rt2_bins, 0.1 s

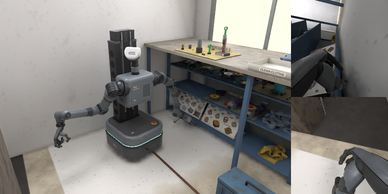R -13 -619 283, 55 32 -77, -13 -88 -46, 22, tips 17 19 107, 26 73 109, 6 44 75, -13 40 66. L 166 651 38, 19 68 -71, -97 3 -23, 13, tips 17 -26 123, 25 -67 125, 6 -44 75, -13 -40 67. Base. Camera 1404 -1008 1242, -71 58 -40, 64 77 -2

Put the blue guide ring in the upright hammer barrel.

0 128 128 128 128 128 128 195 128 128 128 128 128 128 128 128 128 128 128 128 129 135 125 128 128 126 220 128 128 128 128 128 128 128 128 128 128 128 128 128 128 128
